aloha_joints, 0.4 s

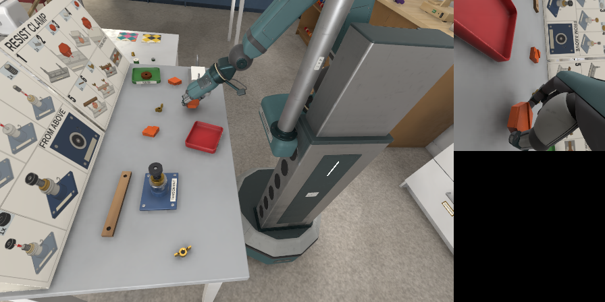R joints -85 8 137 -13 -46, 117 463 37, 46 26 -85, -50 87 -1, 28, tips 15 16 124, 15 74 125, 6 44 71. Torso joints 480. Base. Camera -544 478 539, 63 -17 -75, -13 -99 11
[-1.479, 0.148, 2.395, -0.223, -0.810, 0.29, 0.015, 0.016, 0.124, 0.015, 0.074, 0.125, 0.006, 0.044, 0.071, 0.480, 0.000, 0.000, 0.000]

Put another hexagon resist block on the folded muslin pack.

[-1.493, -0.059, 2.358, 0.020, -0.806, 0.14, 0.015, 0.028, 0.122, 0.016, 0.062, 0.124, 0.006, 0.044, 0.068, 0.480, 0.000, 0.000, 0.000]
